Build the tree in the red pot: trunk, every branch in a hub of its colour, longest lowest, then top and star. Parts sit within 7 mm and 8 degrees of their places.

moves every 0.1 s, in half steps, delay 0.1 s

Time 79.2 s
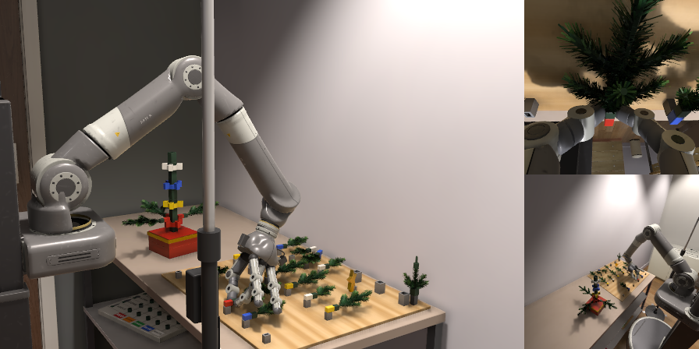C512 R485657611460584463558492419008t500482676i530627655m500513678r470624657e455521623

R500450500t500521491i500493506m500472485r500493506
R500438500t500515494i500492506m500478490r500492506
R500444500t500509497i500492506m500487495r500492506
R500458500i500492506m500486494r500492506
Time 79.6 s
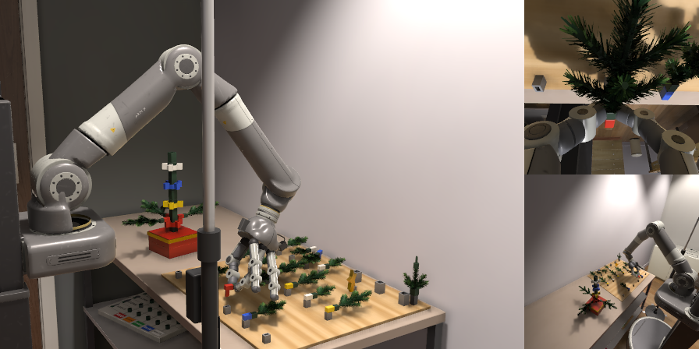C512 R485646612460584463558492419006t500484675i530617663m500513678r470615665e450514621

R502478499t500512496i500492505m500482492r500492505
Rt500509496i500492505m500487494r500492505
R500500500i500492505r500494504
Ri500492505r500493504
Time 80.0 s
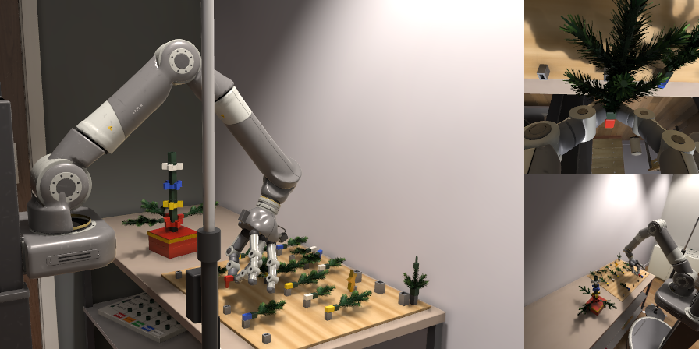C512 R485642612460584463558493419006t500483675i530607670m500513678r470606671e448511620

R499500503500502500500t500509497i500492505r500495502
R494496516500506500500i500493504r500498501
R487492535500514500500r500498501
R477488560502524499500i500498501r500496502
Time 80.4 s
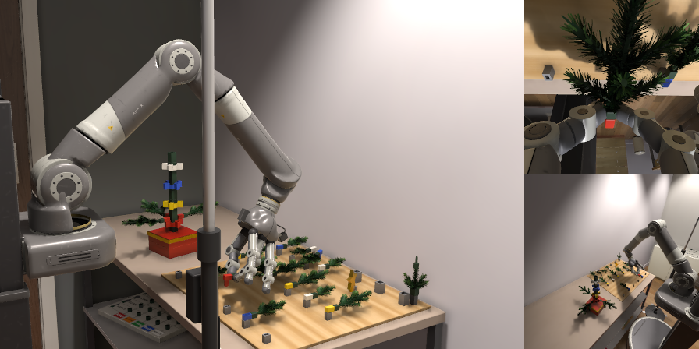C512 R484641614458584465555493417007t500483676i530598675m500513678r470601674e447512620

R469484577502530499500t500510496m500485494r500497501
R464482588502532499500t500512495i500499500m500482492
R463482590502534499500t500514494m500479490r500498500e484490508
R463480590501536497500t500516493i500499500m500476488r500497501e484490508
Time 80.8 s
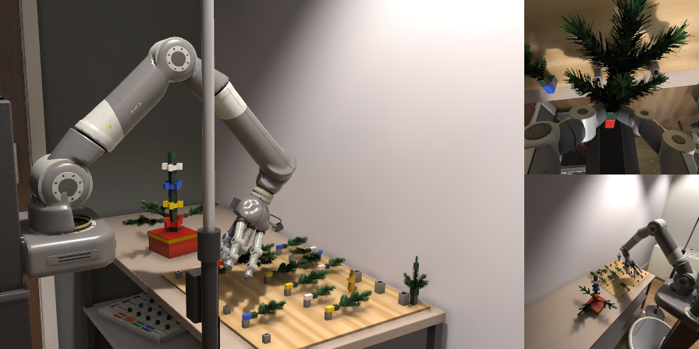C512 R476638632452584476535493407006t500483675i530597676m500513678r470597675e444510623

R465480589501536497500t500518492i500498500m500473486
R463482590502534499500t500519491m500470484
R463482590502534499500
R462482589502536499500
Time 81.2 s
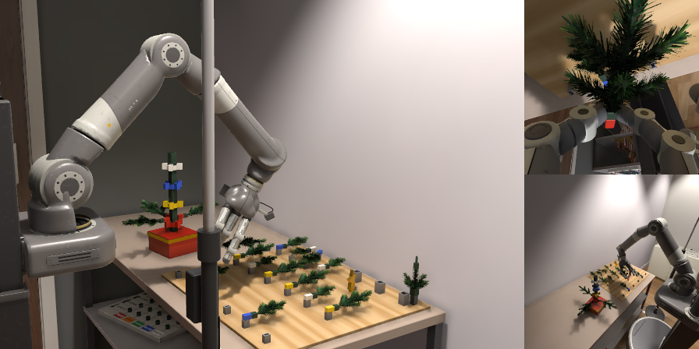C512 R468634653449585489508492401005t500484675i530594676m500513677r470595676e440508626

R462480589502536499500
R463482590501536497500
R463482590501536497500
R462480589501534497500
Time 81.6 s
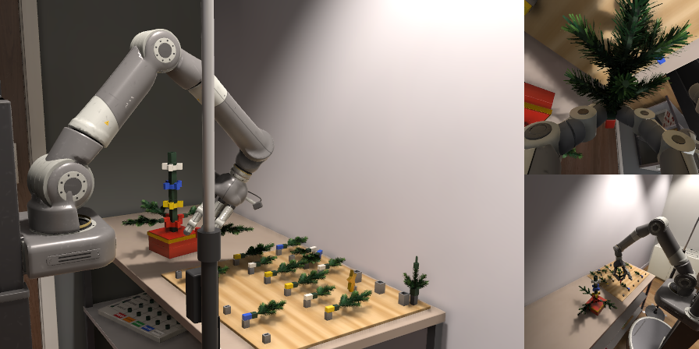C512 R459629674449586503480492402005t500484675i530594676m500513677r470595676e433505630

R462480589501534497500
R464482588501534497500
R463486586502534499500
R463490583502532499500
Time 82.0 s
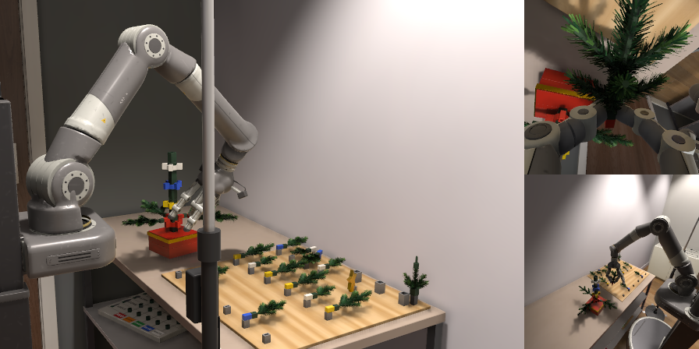C512 R451625694453587516455492411005t500484675i530594676m500513677r470594676e426503634

R465494579501530497500
R465500575501528497500
R464506570501524497500
R469516563501518497500
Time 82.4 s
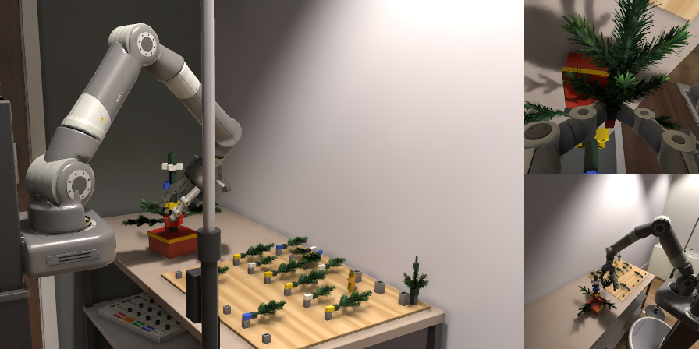C512 R442625712459588525436492423005t500484675i530594676m500513677r470594676e419502638

R471526552501514497500e492512522
R479530535502508499500
R486528519502504499500
R493518507
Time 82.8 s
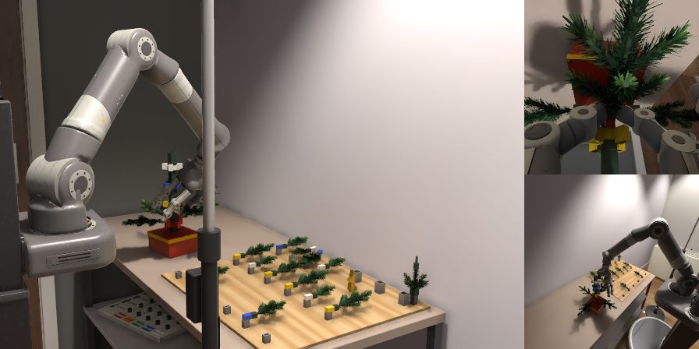C512 R437630722462588529430493429005t500484675i530594676m500513677r470594676e416505643

R498506501500500500500t500514494i500499501m500477489r500499501
Rt500508497i500498501m500486494r500498501
Ri500499501m500487495
Rr500499500
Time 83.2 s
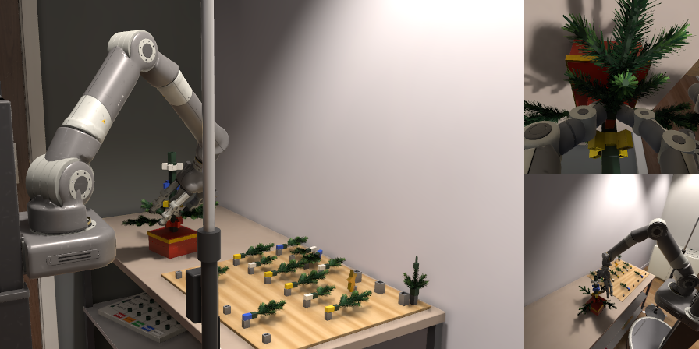C512 R436632723462588529429493430006t500484675i530593677m500513678r470593677e417506644

R500504500i500501500r500501499
R500508500497498499500
R500512500
R500512500
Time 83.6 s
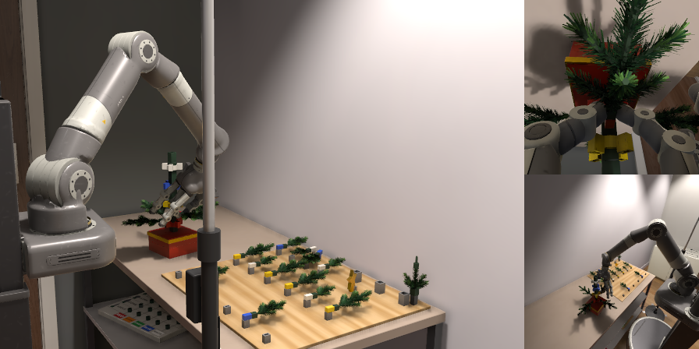C512 R436633723462588528430492429006t500484675i530594677m500513678r470594676e417506645

R499514498499500498500
R499516498498500497500
R498518501496500498500
R500514500496500498500
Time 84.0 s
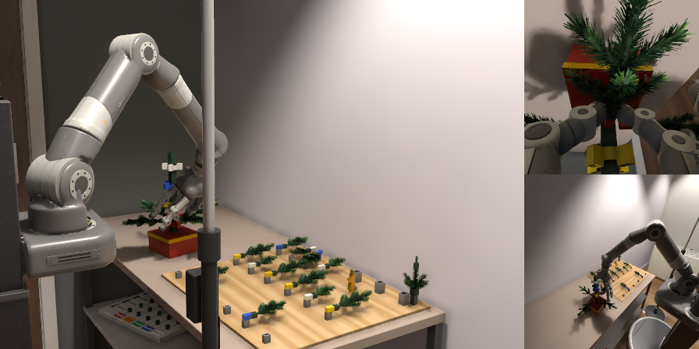C512 R436636723463589527430492429006t500484675i530594677m500513678r470594676e417508647

R500508500
R500502500
Rt500509496m500484493
Rt500511495m500481491
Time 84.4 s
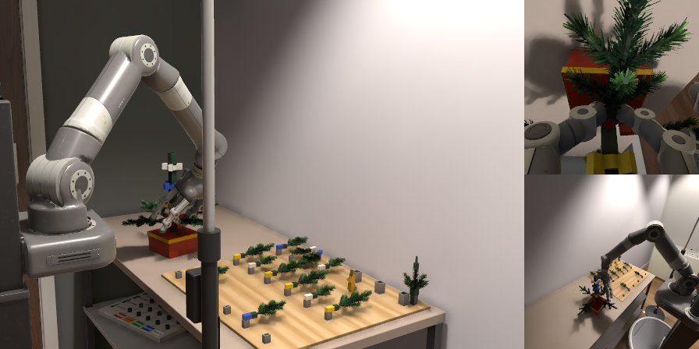C512 R436638723464590525430492429006t500484675i530594677m500513678r470594676e417509648

Rt500509496m500485493
Rt500503499m500495498
R500498500t500499500m500501500
Rt500498500m500502500
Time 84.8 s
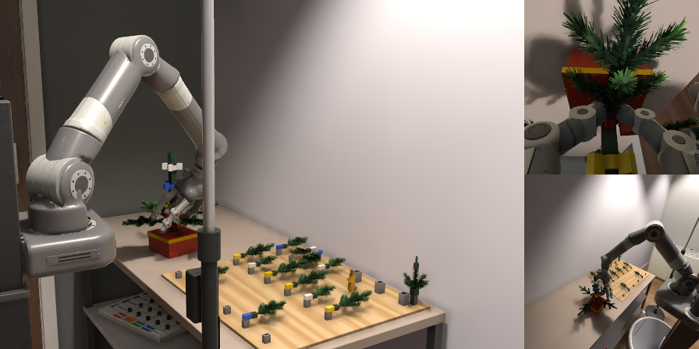C512 R436638723464590525430492429007t500483675i530594677m500514678r470594676e417509648

Rt500497500m500503500
Rt500496500m500504500
Rt500492500i500515492m500508500r500514493
Rt500494500i500519489r500520489
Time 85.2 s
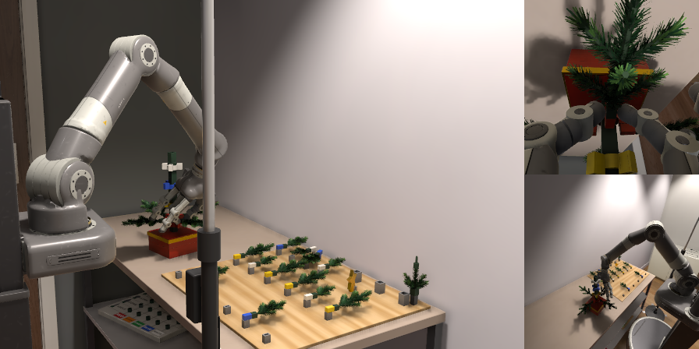C512 R436638723464590525430492429015t500480676i530595676m500518678r470594676e417509648

Ri500520488r500517490
Ri500516489r500515490
Ri500512491r500511492
R501496497i500508493r500509493
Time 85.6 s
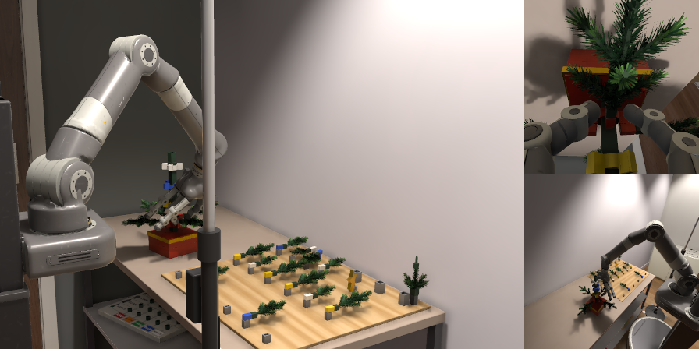C512 R436638723464590525430492429026t500475676i530618663m500524678r470617663e417509648

R510484489r500506495
R523470476
R538454459500498500500i500502499
R550444444500496500500
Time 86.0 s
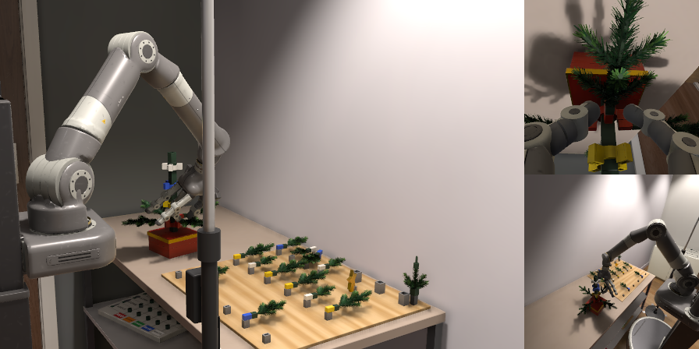C512 R439633719464590525430492429026t500474676i530624657m500524678r470624657e417506645

R560446435500492500500
R569456430498486501500
R572472427498482501500
R574484424499478498500
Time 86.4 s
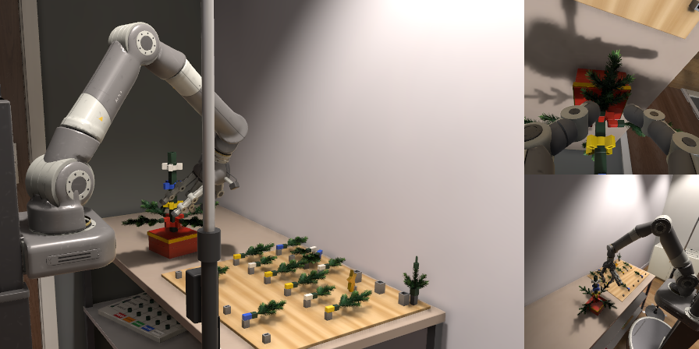C512 R453622704463590523436492424026t500474676i530625657m500524678r470624657e419501637

R573494422499476498500
R573502422498474501500
R574510424498472501500
R574516424499470498500
